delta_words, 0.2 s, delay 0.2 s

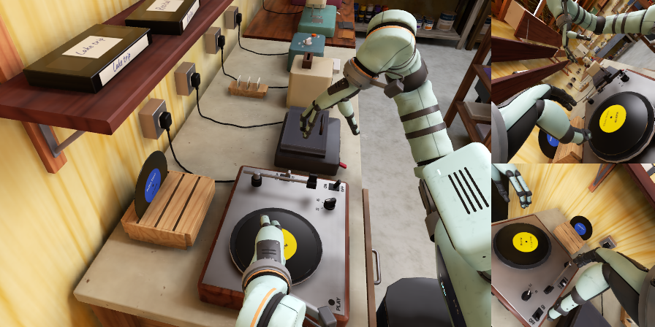R 179 397 548, 17 98 -3, -97 18 14, 81, tips 13 -10 103, 18 89 104, 3 90 105. L 47 485 329, 1 86 50, 0 50 -86, 48, tips 13 -8 104, 17 -70 105, 4 -69 105. Camera 678, 1 66 75, 100 -1 0

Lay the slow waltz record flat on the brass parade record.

done
